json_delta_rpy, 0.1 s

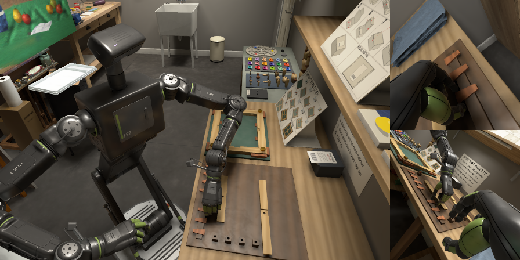R 384 -222 151, 8 50 -86, 14 85 51, 36, tips 15 22 124, 24 72 125, 6 72 125, -10 40 66, -22 39 59. L 417 73 25, 0 0 -100, -57 82 0, 12, tips 15 -28 124, 15 -67 125, 6 -43 74, -10 -40 66, -21 -40 60. Base. Camera 840 -385 926, -57 54 -61, 70 71 -3

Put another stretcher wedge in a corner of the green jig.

{"left": {"grip": 0.07, "thumb": {"thumb_x": 0.0, "thumb_y": -1.3, "thumb_z": 0.0}}}
